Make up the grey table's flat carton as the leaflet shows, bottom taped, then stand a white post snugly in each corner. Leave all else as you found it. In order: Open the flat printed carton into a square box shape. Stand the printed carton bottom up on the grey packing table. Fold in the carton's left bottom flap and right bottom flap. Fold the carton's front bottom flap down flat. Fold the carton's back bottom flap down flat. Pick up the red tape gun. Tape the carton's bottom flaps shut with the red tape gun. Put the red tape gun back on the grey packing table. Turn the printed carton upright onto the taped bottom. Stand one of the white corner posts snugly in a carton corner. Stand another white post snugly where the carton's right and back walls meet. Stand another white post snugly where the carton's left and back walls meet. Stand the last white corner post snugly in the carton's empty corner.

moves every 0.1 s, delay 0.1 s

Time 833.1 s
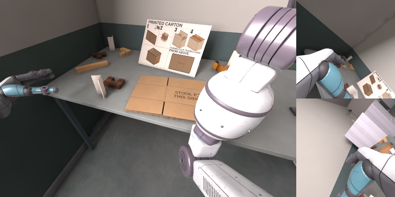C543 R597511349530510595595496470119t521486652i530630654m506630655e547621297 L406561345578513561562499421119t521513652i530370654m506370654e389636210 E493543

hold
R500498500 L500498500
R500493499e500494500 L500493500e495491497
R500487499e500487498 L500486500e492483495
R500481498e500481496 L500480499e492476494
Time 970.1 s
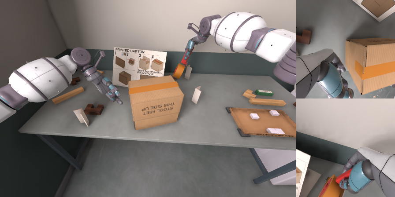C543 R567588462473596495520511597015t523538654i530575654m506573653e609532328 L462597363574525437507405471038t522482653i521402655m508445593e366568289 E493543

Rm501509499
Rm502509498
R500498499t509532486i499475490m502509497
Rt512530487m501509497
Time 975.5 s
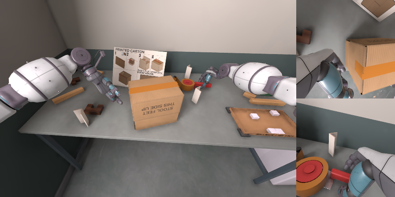C543 R607640451467594508524500597067t521519653i530598655m506614654e630558311 L462597363574525437507405471038t522482653i521402655m508445593e366568289 E493543

R500499500m500498500
R500496500m500497500
R500492500i499500500m500497500
R500484500m500497500
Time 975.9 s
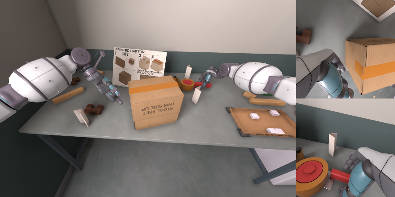C543 R607639451467594508524500597067t522518653i530598655m506612654e630558311 L462597363574525437507405471038t522482653i521402655m508445593e366568289 E493543

R500475500m500497500e506485498
R501465500m500497500
R500457499m500497500
R497452496498500500500m500497500
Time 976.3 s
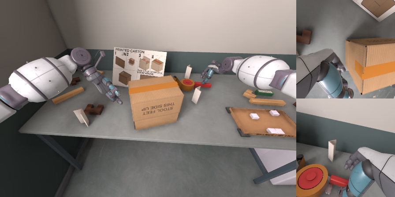C543 R608628451467594508524500597065t522518653i529598655m506608654e633553310 L462597363574525437507405471038t522482653i521402655m508445593e366568289 E493543

R494448494496500500500m500497500e508474496
R489448490494500500500m500497500e506472498
R486450486492499500500m500497500e504474498
R484451484491499500500m500497500e502476499
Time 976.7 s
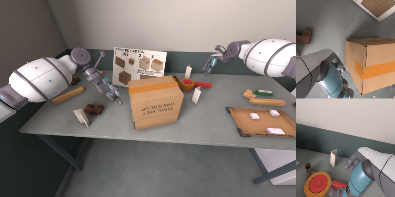C543 R604607447467594503524505597063t522518653i529598655m506604654e637543308 L462597363574525437507405471038t522482653i521402655m508445593e366568289 E493543

R483451484490499501500m500497500e499476501
R483452483489499501500e496476504
R482454482489499500500m500497500
R479461480488499500500
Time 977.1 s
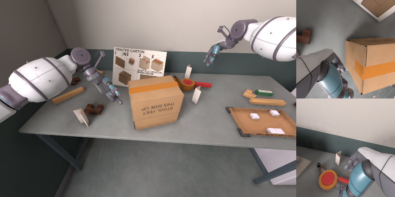C543 R598586440466594490523519595062t522518653i529598655m506601654e637533307 L462597363574525437507405471038t522482653i521402655m508445593e366568289 E493543

R476471477486499501500m500498500
R472483473484499501500
R469492470482499501500
R466499467480499502500e487493511
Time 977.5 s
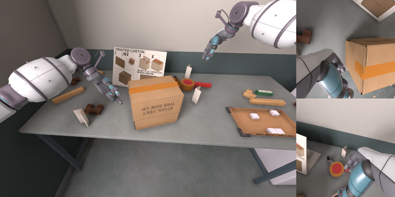C543 R587575429466590472522537590060t522518653i529598655m506599654e635526309 L462597363574525437507405471038t522482653i521402655m508445593e366568289 E493543

R466501466480499502500e487494511
R465502466480498502500e486495511
R465504466480498502500
R466507466480499503500
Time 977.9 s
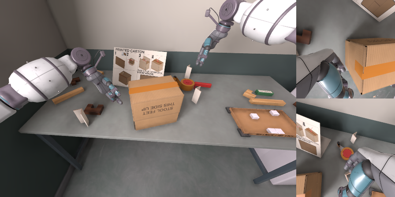C543 R573575414464578449520560577060t522518653i529598655m506599654e630524313 L462597363574525437507405471038t522482653i521402655m508445593e366569289 E493543

R466510465480499503500
R466511466480499503500
R467514467480499503500e487508511
R473523474480499502500
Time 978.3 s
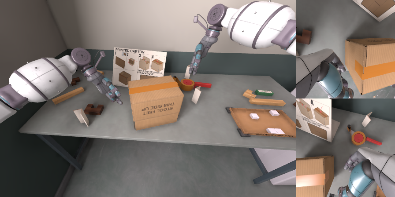C543 R559578398462560429517580558060t522518653i529598655m506599654e626527316 L462598363574525437507405471038t522482653i521402655m508445593e366568289 E493543

R482532482480499500500
R491543492480500498500
R498548499482500497500
R501533501489500498500e478516514
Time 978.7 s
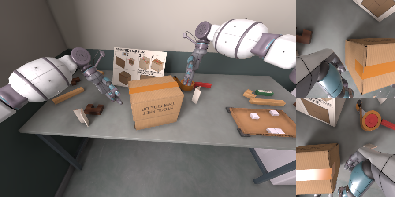C543 R553591391463538416518592534060t522518653i529598655m506599654e618533323 L462597363574525437507405471038t522482653i521402655m508445593e366568289 E493543

R500513500
R500499499
hold
hold
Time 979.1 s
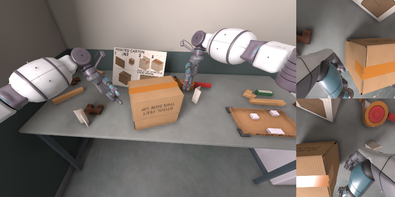C543 R553597391463533413519594528060t522518653i529598655m506599654e612538326 L462597363574525437507405471038t522482653i521402655m508445593e366568289 E493543

hold
R500501502
R500501502
R500501501
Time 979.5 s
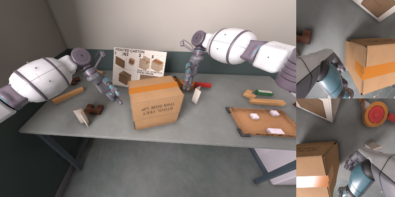C543 R553597391463533413519594528060t522518653i529598655m506599654e612537326 L462598363574525437507405471038t522482653i521402655m508445593e366568289 E493543

hold
hold
R494513499500498504500 L506513508500499500500
R489526498500497509500 L512525515
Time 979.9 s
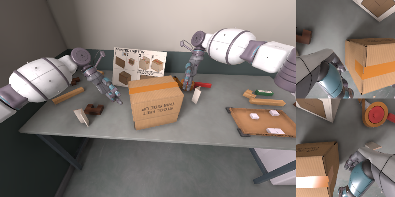C543 R553597392463533413518594529060t522518653i529598655m506599654e612538326 L462598363574525437507405471038t522482653i521402655m508445593e366569289 E493543

R486531498499497510500 L516530517500499500500
R486524499499497508500 L516523515500498500500
R486516497500498505500 L514516510
R486509496e497503501 L513509505
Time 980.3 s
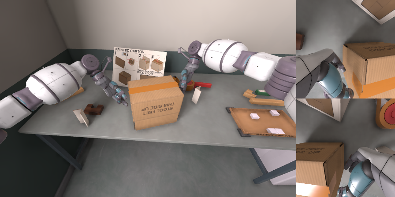C543 R547608390464528411505596528060t522518653i529598655m506599654e609546326 L468608369575524439507404471038t522482653i521402655m508445593e372573293 E493543

R487504495501500501500 L513504503
R488503496 L513503502
R492502498 L508502502
Rt503500501i502501500
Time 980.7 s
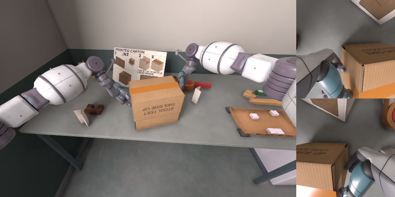C543 R544610390464528411504596529061t518517652i527597654m506599654e609547328 L472610371575525439508404472040t518484653i521403654m508445593e376575296 E493543

Rt505501501 L507501501t504497500
Rt506501501 Lt505497500
Rt507501501 L507499501502500499500t506496500i501498500
R492495498502501501500t508501501i504502501 L507494502504500501500t507496500i501497500
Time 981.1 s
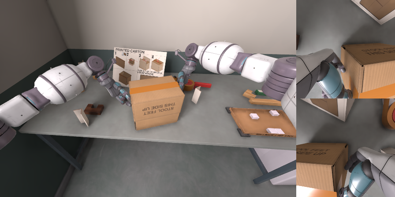C543 R544610390464528411504596529060t517518653i527598654m506599654e608547328 L472610371575525439509404472040t518484653i521403654m508445593e377574296 E493543

R491488497505501501500t509500501 L507487503508499503500
R491483495511502503500t510500501 L506482502513500504500t509496501i501499501
R492482492516502504500t511497501i505499501 L506480500517501504500t511498501
R493482491518503505500t512496501i505498501 L507481500520501504500t513499501e485486493
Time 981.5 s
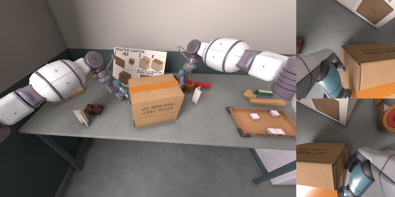C543 R543606389462537415503592538058t517521653i528601655m506599654e613544325 L471606372573536442513409460038t516480653i520399655m508445593e375571295 E493543

R493485491518503505500i505497500e536489476 L507484500520501503500t514500501i502503500
R492489492518502506500t513494500e533491476 L506488500519501503500t515501501i502504500
R491491492518502506500t513494500i504496500 L507491501519502503500
R491494491518503505500t514494500 L507495500519502503500t516501500i502504500
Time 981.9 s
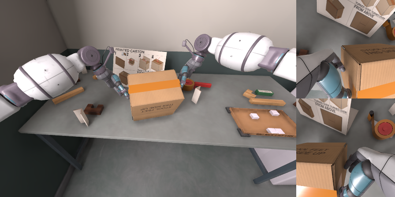C543 R543601388457555429500579561059t519520653i530600655m506599654e628539315 L470601373569555452517424437038t516481653i521400655m508445593e368566292 E493543

R491496491519503505500 L508496499519501502500t517500500i502504500
R491498490519502505500t514495501i503497500 L508498499520501502500t518500500i502504500
R491501490518502505500t515496501 L508500499520501502500t519500501
R490504490518502505500t515496501i502498500 L508503499519501501500t520499501i503504500
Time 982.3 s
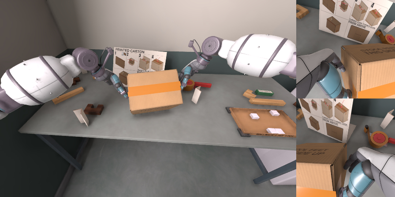C543 R543600387452570447499559580060t519518653i531598655m506599654e640539304 L470601374564570467517445418039t517483653i521401655m508445593e362566286 E493543

R490507490518502505500i502499500e521503475 L508506498519501501500
R490509490519502504500t516497501e519503476 L509508498519501501500t521497500
R490510490519503504500i502500500e517505477 L509509498519501501500t521497500
R489512490519503504500t517497500e515507478 L509512498519501501500t521496500
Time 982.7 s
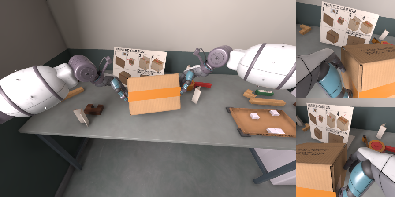C543 R543604385448580468499536593061t519517653i531597655m506599654e649540294 L469603375560578485516469406040t518484653i521402654m508445593e357568279 E493543

R489515491519503504500 L509515497519501501500
R489517491519503504500t518498500i501501500 L509517497519501500500
R489520491519503504500 L509519497519501499500t521496500
R489521491519503504500t519498500 L509520498519501499500e498524483
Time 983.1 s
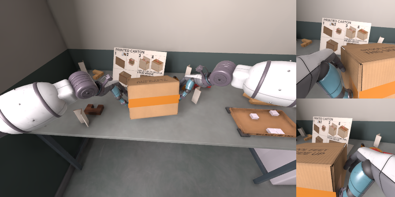C543 R543610384445583492501510599061t519517653i530597654m506599654e655544284 L468610376557582505514496401040t519484653i521402654m508445593e354573272 E493543

R489522491518503504500t519499501i501502501 L510521497518501499500t520495499e501526484
R489522492517503504500t520499501 L510522497517500499500t520495499e504530483
R488522492517503504500 L510522498516500498500t520495499
R488521493513502503500t521498500i501502500 L511521497513501498500
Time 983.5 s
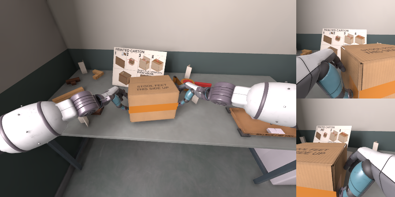C543 R542620382443581516503482598060t519518653i530598655m506599654e659553276 L467619376555579526511524403039t519483653i522401654m508445593e352584261 E493543

R488518495507502503500 L511519497507500498500t521495500
R488510498503501503500t522498500 L511511499503499498500i502505501
R488506498501501503500 L511506499
R488502499t523498500
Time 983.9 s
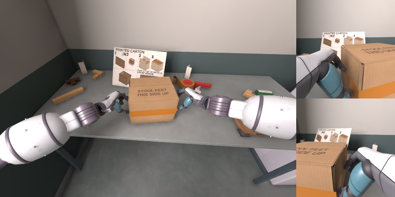C543 R542625381443579522503475597061t519518653i530598655m506599654e659558274 L467624376555578531510531405038t520482653i522402655m508445593e353588259 E493543

L512503499500500497500
Rt523498500
Rt524498500i501501500 Li501504500
Rt524497500i501502500 Li501504499
R494501499499502503500t524496500i501503500m500501501 L506503499499499497500t520498500i501502499
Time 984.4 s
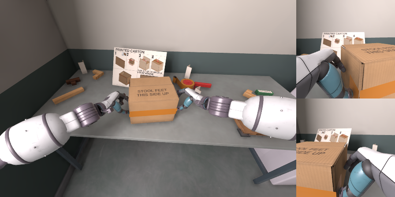C543 R542625381443579522504475597061t519518653i530599655m506599654e659558274 L467624376555578531509531405038t520482653i522402655m508445593e353588258 E493543

R503501500497502503500 L497503498498499497500i501501499
R509500501494503502500t523496499m500501500 L491501499496498498500t520500500i500498500
R510498502492503501500t517498499i499500500e502486502 L490499499494498498500t516501499i499496500
R507499503489502501500t513499499i499499500e500482507 L493499501490499498500t510502499
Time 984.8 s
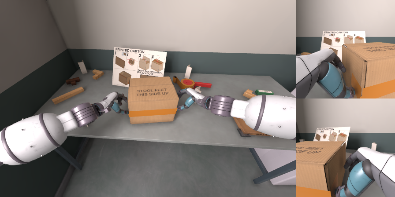C543 R545625381442579519504479598066t532514654i531601655m506600655e660556273 L465625375556578528509528404036t530481654i522403654m508445593e351586257 E493543

R504499504485502500500t503499500 L496500503485499498500t507502499
R502499505482502499500t498500500 L498499505482499498500t500502500e500473522
R501500505481501499500t495500500 L499501505481499499500t497502500
R500500505481500499500t491501501 L499500505481500499500t490502501
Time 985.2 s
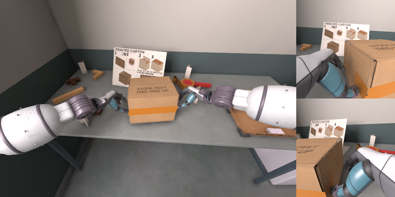C543 R547625382442581505506499600067t539513653i530600655m506600654e659549278 L463625376558580514511509401040t539483653i522400654m508445593e350578262 E493543

R500499505481500498500t486502500 L498500505481500499500t486501500
R500499505482500498500t487502500 L498499506482500499500t488500500
R500500505482500499500t491502500 L499500505482501500500
R500501505481500499500e485494522 L499500505481501500500t497500500e512489523
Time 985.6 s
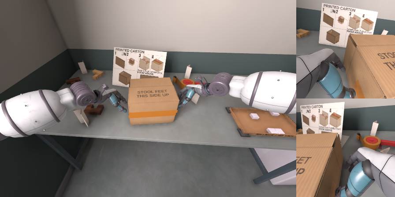C543 R548625383444581483507525597065t525515653i530600655m506600654e654545286 L463625377560580492511483402041t525484653i522400654m508445593e353571271 E493543

R500501505481500498500 L500500506481501499500e513490523
R499501505481500498500 L500501506481500499500
R499502504481500498500 L500503505481500500500
R500501505482499499500 L500501505482500500500
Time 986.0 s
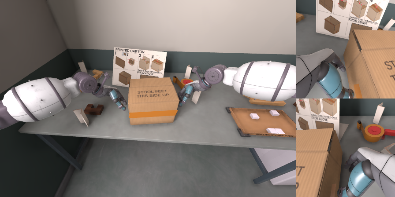C543 R547625384445573459508553584064t521516654i530600655m506600654e646544297 L463625378561572468509453412041t522484653i522400654m508445593e360568282 E493543

R500502504482499499500 L499501505482501499500
R500502504482500498500 L499502504482501499500
R499502504482500498500e476500525 L500502505482500499500
R499502505481500498500 L500502505482500499500
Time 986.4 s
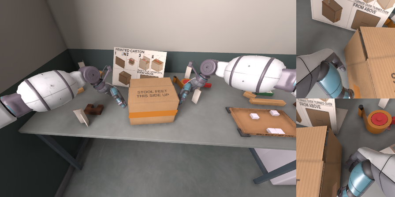C543 R547625384446562443508571570064t521516654i530600655m506600654e640545304 L462625379562562452508434425041t522484653i522400654m508445593e365568289 E493543

R500502504481500499500 L499502505482501500500e524498522
R500503504482500499500 L500503505481501500500e526498522
R500504504482500499500 L501503504481501499500e527500521
R500504503482499498500 L500503504482501499500
